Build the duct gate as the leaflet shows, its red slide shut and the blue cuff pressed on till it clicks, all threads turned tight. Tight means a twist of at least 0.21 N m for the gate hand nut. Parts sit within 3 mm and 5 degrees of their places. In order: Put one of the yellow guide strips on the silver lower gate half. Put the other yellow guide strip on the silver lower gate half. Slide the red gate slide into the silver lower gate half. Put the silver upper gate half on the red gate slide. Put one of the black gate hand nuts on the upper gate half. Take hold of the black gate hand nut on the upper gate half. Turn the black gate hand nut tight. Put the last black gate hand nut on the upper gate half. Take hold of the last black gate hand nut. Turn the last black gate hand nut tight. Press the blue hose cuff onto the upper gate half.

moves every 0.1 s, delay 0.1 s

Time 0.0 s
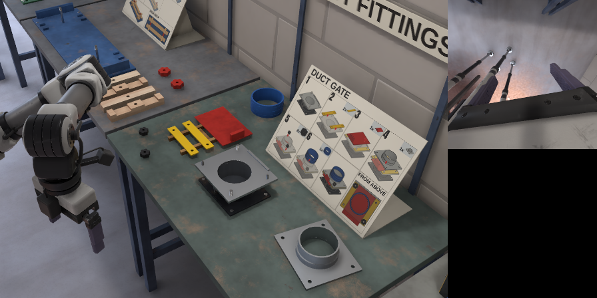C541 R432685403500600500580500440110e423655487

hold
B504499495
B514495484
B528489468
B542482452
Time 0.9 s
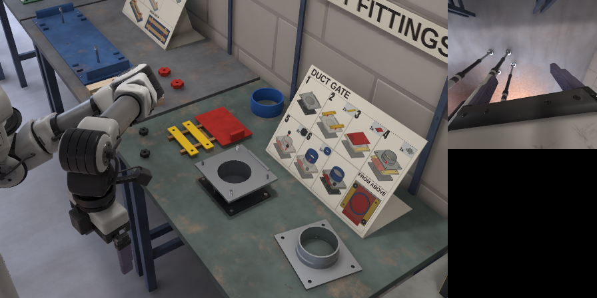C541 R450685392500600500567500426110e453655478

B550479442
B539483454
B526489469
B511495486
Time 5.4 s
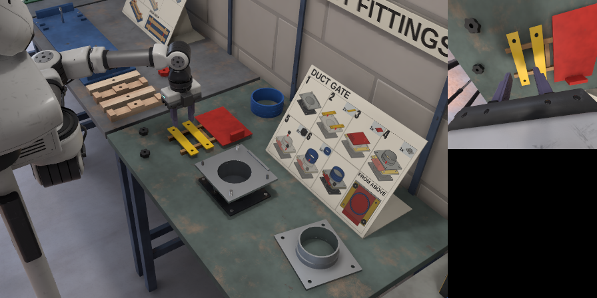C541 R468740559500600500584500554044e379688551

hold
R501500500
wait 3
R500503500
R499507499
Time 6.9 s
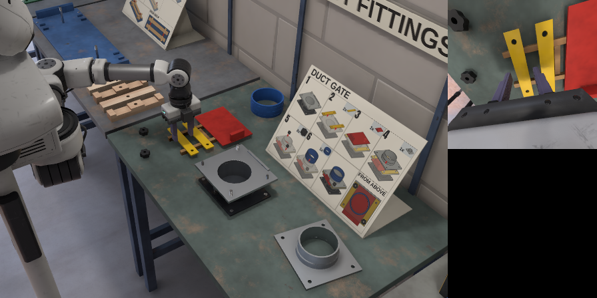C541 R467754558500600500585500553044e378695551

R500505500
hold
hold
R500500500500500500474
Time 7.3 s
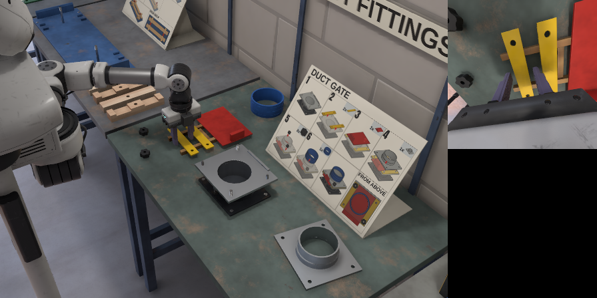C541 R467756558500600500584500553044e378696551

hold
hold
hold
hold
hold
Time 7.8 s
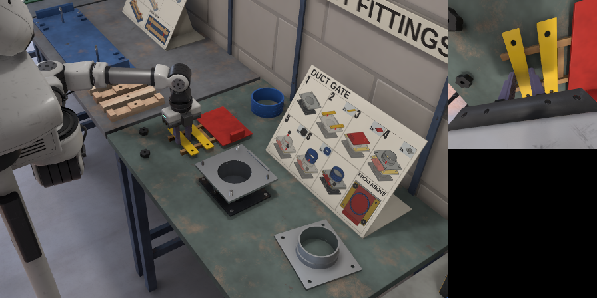C541 R467757558500600500585500553027e378696551

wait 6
R500492500
R501483498500502500500
R507469490500507500500
R515461480500514500500e516485504
R524460468500521500500
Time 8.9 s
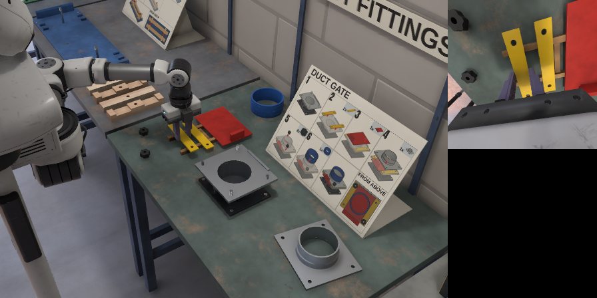C541 R468750556500600500586500550027e379693551

R530465460500527500500
R534472455500531500500
R536477453500533500500
R536482452500533500500
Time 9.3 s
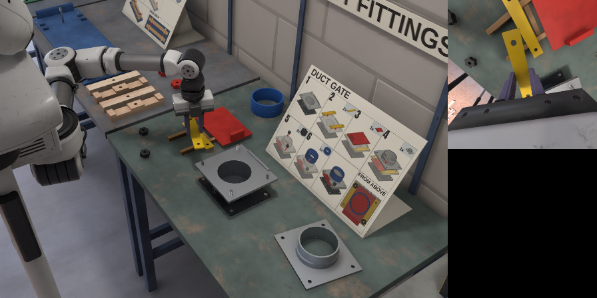C541 R480736542500600501598500518027e391687554

R537485451500534500500
R538489451500534500500
R538492450500535500500
R538495450500535500500
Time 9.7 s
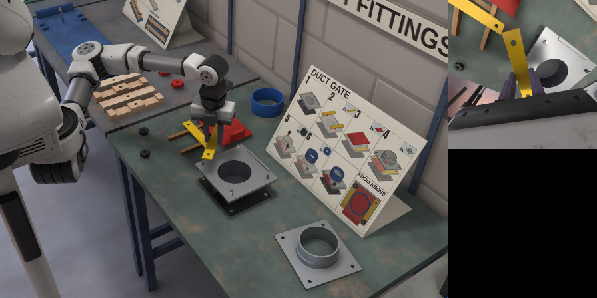C541 R494729522500600501596500471027e412683554

R538499450500535500500
R537504451500534500500
R534509455499531500500
R524515467499522500500
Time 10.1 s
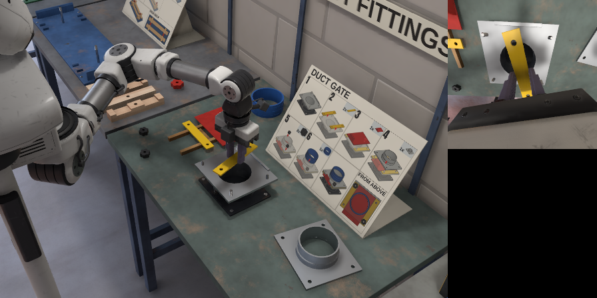C541 R508728505500600501575501434027e434682549

R514519481500513500500
R505515493
R501508498
hold
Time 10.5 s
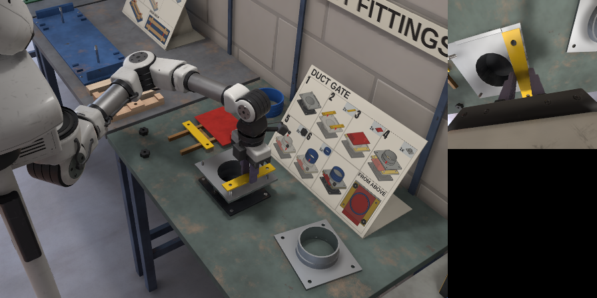C541 R517735493499600501554501416027e445685545

R500501501
hold
hold
hold
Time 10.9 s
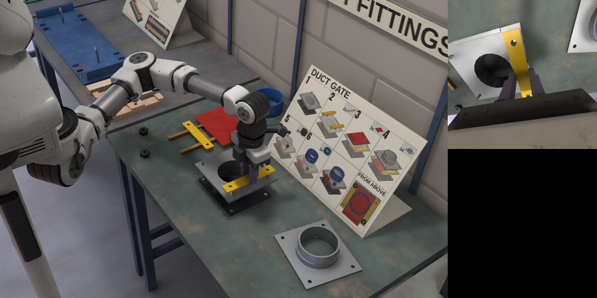C541 R517736493500600501554501416027e445686545

R500500500
R501502500
R501505500
R501508501
R501510501
R500511500
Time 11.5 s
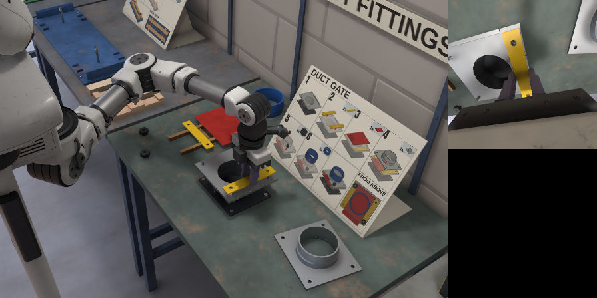C541 R517738493500600501554501416027e445687545

R500511499
R500510500
R500508500
R500505500
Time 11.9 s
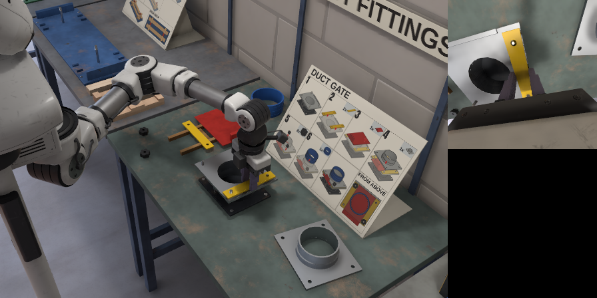C541 R517742493500600501554501416027e445689545

R500502500
hold
hold
R500501500500500500517
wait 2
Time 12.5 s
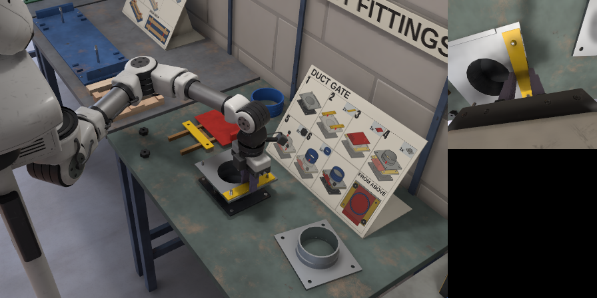C541 R517743493500600501554501416027e445689545

hold
hold
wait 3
R499493503500498500500
R496487508500495500500
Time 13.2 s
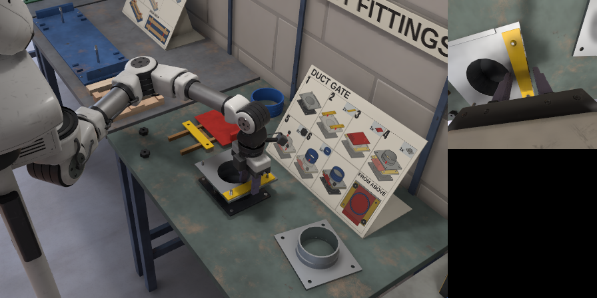C541 R517743493500600501554501416044e445690545

R488482523500486500500e479495509
R480483538500477500500
R474486550500469500500
R472490554500466500500
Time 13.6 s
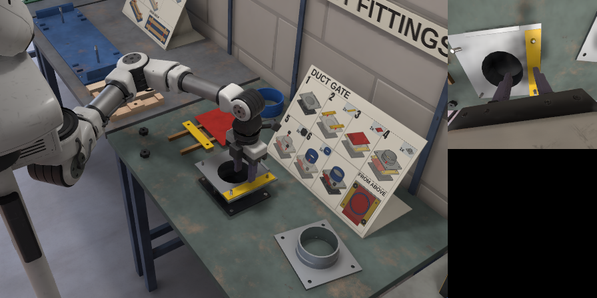C541 R513737501500600501568501427044e437688549

R471495556500465500500
R471498557500465500500
R470501557500465500500
R470503556500465500500
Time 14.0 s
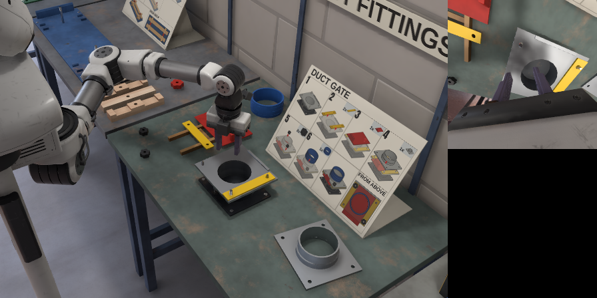C541 R501735523500600500594500466044e417686554

R470505556500465500500
R471507556500465500500
R471510556500465500500
R473514553500467500500e470509498
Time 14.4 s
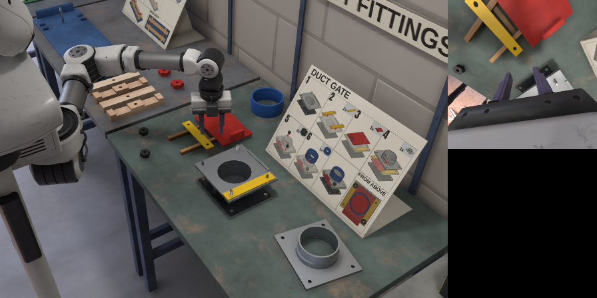C541 R489736546500600500599500515044e400686555

R477520544500473500500e477512498
R484523532500480500500e486514499
R491519517501489500500
R497511506
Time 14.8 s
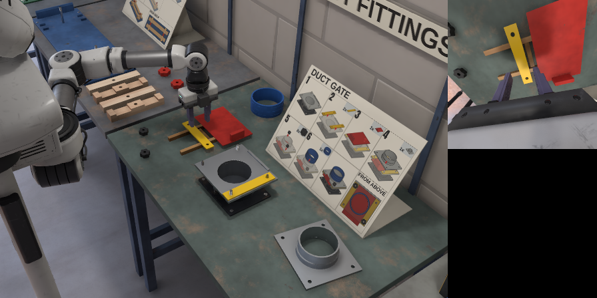C541 R480744564500600499586500551044e391691554

R500505500
hold
hold
R500500500
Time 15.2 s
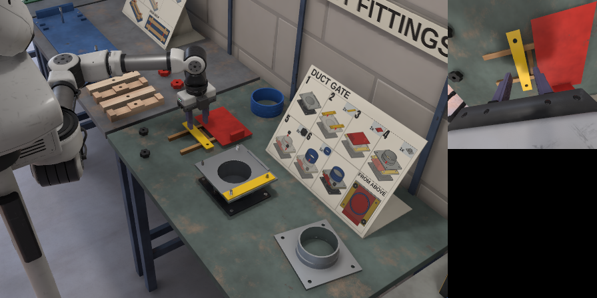C541 R479747565500600500584500554044e390692554

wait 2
R500503500
R499506500
R499512500
R499515500
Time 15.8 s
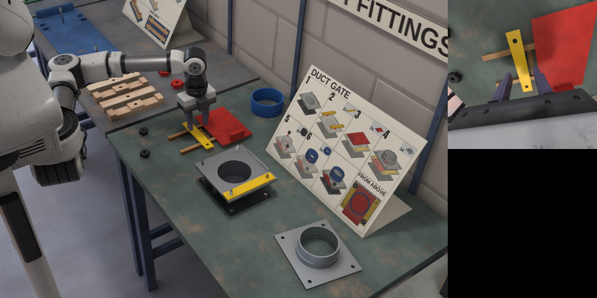C541 R479748565500600500584500554044e390693554

R499518500
R500517500
R500513500
R500508500
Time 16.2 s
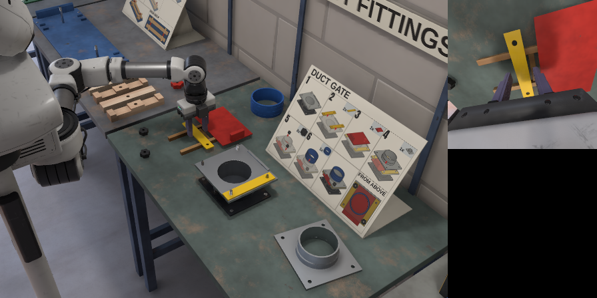C541 R479755565500600500584500554044e389696554

R500504500
hold
hold
R500500500500500500475
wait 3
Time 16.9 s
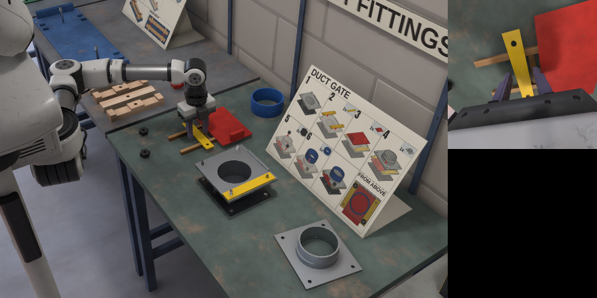C541 R479757565500600500584500554044e389697554

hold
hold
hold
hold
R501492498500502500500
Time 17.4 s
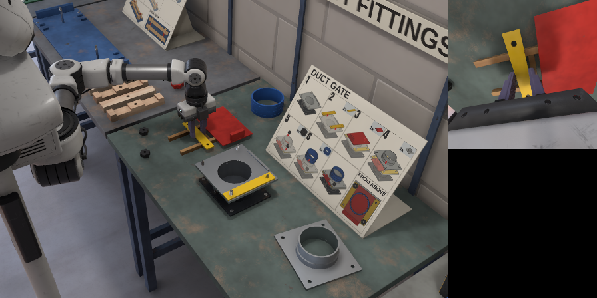C541 R479757565500600500584500554027e389697554

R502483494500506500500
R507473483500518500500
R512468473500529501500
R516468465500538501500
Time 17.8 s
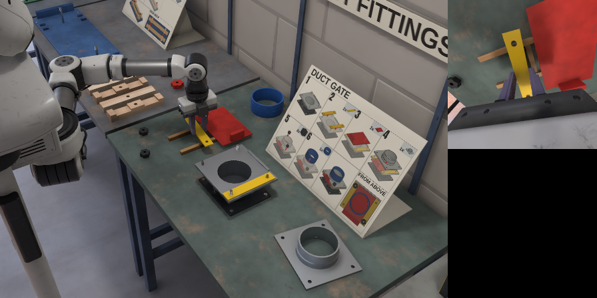C541 R481749561500600500592499540028e390694554

R517473462500541500500
R517478461499542500500
R517481460499542500500
R518483460500542500500
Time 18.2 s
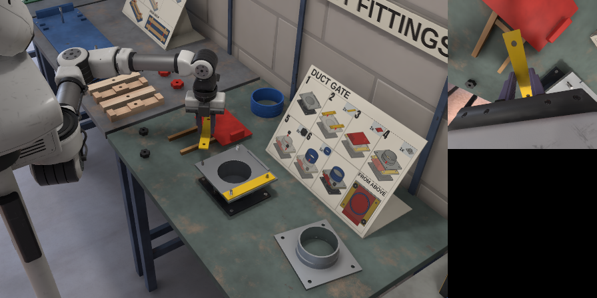C541 R487738546500600500599500485027e397688555

R518485461500542500500
R517488462500542500500
R516493464500539500500e528502499
R512501471500530500500e523506499
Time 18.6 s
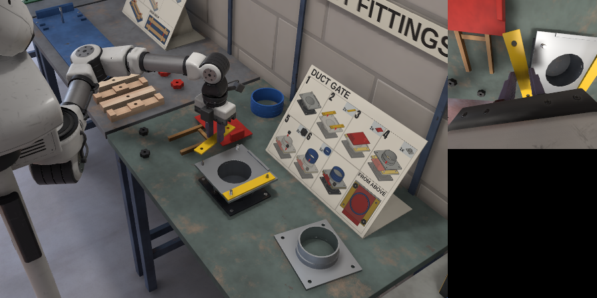C541 R494733530500600500574500433027e407686555

R508508481500520500500
R504509491499511500500
R502506497
R500503500
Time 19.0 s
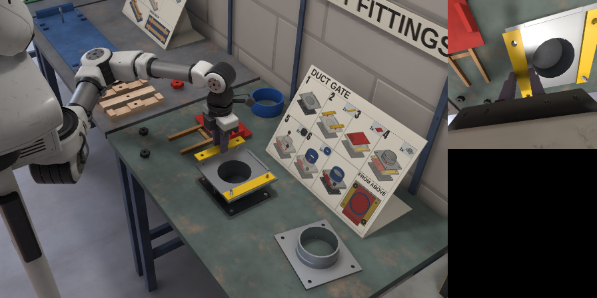C541 R497735524500600500554500416027e414688554

hold
hold
R500500500
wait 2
R501501500
R501503499
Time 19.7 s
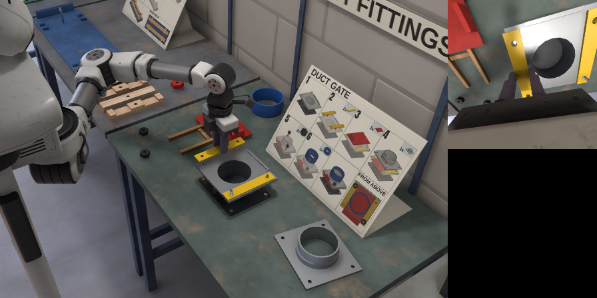C541 R497736524500600500554500416027e414689554

R501508499
R500511499
R500513500
R500512500
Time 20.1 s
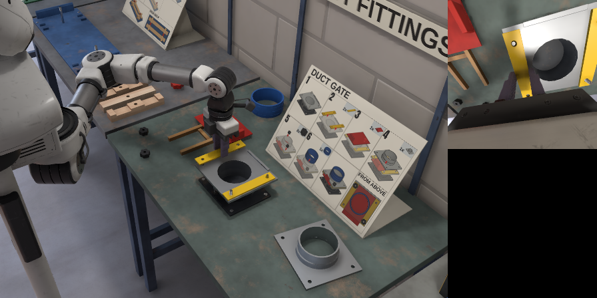C541 R498739523500600500554500416027e414690555

R500510500
R500507500
hold
R500501500
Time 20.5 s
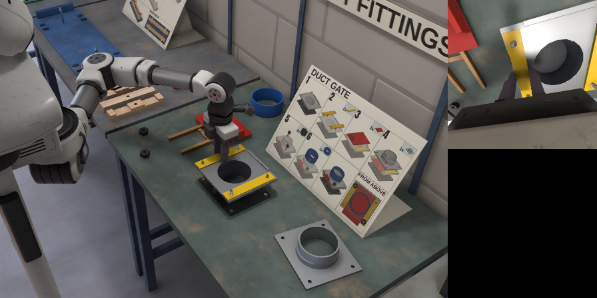C541 R498743523500600500554500416027e414692555

hold
hold
R500501500501499500517
hold
R500501500500500500500
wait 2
